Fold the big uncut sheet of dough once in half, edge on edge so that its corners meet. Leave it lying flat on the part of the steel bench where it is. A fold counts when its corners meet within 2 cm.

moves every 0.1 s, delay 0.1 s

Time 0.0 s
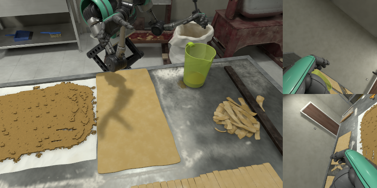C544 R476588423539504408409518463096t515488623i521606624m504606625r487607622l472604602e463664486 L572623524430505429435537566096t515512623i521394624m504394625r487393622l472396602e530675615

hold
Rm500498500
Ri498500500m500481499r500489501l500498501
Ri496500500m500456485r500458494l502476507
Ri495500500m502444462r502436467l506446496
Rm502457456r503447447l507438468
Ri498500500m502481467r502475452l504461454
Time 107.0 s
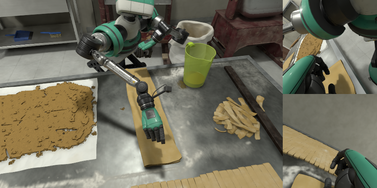C544 R521669360528588462511458410013t517527607i517566608m507543574r490540566l478539559e438619452 L501671504491599489597511520013t518473606i518433607m506457575r490460566l478461559e566669571

hold
hold
hold
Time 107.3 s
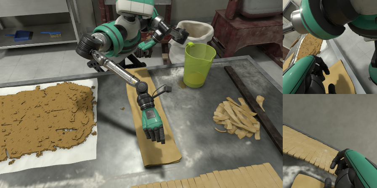C544 R521669360528588462511458410013t517527607i517566608m507543574r490540566l478539559e438619452 L501671504491599489597511520013t518473606i518433607m506457575r490460566l478461559e566669571

hold
hold
hold
hold
hold
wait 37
done
